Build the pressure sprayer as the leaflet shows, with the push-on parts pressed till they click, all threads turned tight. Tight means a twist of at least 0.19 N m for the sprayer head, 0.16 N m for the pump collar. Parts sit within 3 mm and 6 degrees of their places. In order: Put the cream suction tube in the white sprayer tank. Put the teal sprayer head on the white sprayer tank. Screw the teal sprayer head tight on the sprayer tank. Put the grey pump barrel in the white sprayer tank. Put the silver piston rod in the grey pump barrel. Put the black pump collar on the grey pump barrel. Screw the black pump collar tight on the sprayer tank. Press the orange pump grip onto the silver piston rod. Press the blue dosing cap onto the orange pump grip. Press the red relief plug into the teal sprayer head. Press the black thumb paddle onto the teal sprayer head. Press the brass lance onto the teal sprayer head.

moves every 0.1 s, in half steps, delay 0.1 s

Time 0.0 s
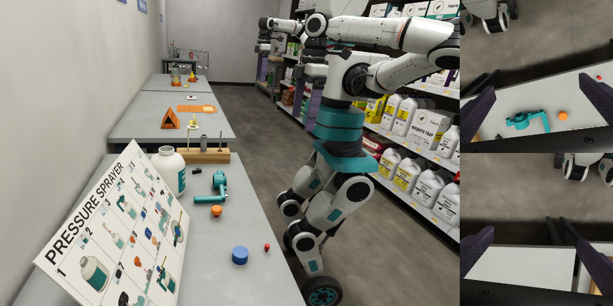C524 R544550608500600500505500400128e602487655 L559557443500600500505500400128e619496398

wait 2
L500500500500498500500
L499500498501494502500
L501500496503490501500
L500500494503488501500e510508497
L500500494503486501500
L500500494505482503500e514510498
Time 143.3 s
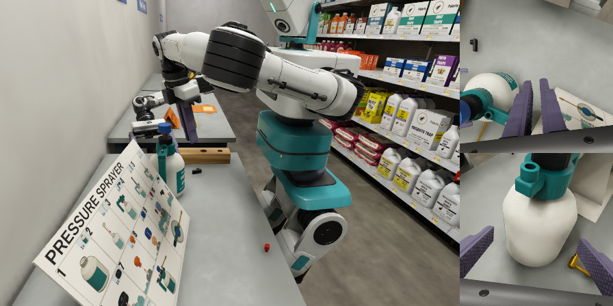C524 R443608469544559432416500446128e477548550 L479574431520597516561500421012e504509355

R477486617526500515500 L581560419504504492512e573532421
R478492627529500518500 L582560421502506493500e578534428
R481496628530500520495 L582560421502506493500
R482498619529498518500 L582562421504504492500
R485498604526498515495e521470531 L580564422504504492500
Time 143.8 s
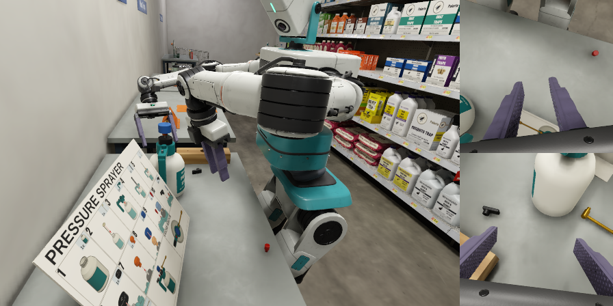C524 R437604500533579448416500446118e482537564 L502590409526595519558500418039e525518333

R489498577520500510500e516476522 L580566423502504493500
R492500553513500508495e514482518 L580566428502504493500
R498502526 L573564439503504495500
R498500507503500501495 L562560451503504495500
L545548469
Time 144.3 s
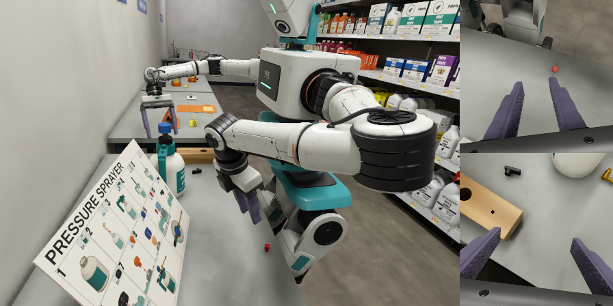C524 R434604518525588461416500446108e487532571 L524608389532592522555501416039e554528323

R500500500500500500495 L529538484499502496500
L513520496499502498500
R500502500500500500495
hold
R500500500500500500495
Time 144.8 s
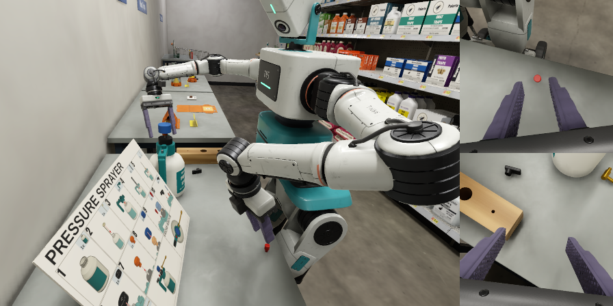C524 R434603518525589461416500446093e487532571 L531616385535591522553500415039e560530322

hold
R500500500500500500495
hold
R500500500500500500495
hold
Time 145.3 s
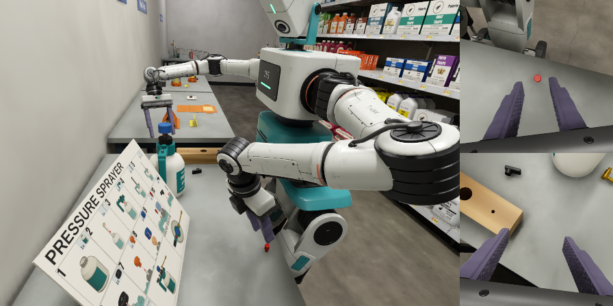C524 R434603518525589461416500446083e487532571 L531616385535591522553500415039e560530322

R500500500500500500495
L500502500500500500490
R500500500500500500497 L505512503
L513528506
L518540509e488502502
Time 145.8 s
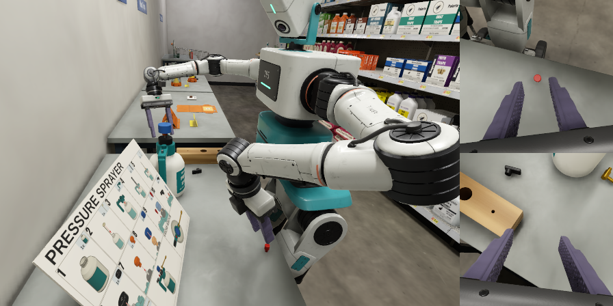C524 R434603518525589461416500446070e487532571 L531617385535591522553500415039e560531322

L518546511
L514542510
L511534507
L506520504
L505508503500500500471
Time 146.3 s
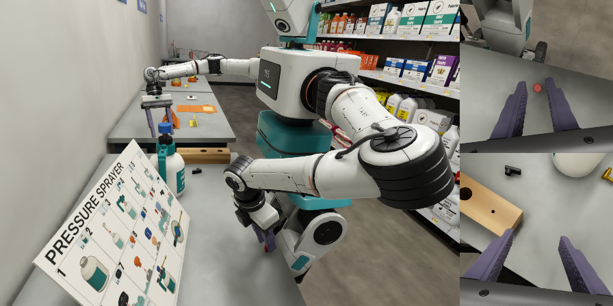C524 R434603518525589461416500446070e487532571 L535628388535591522553500415029e556532323

hold
L500500500
hold
hold
hold
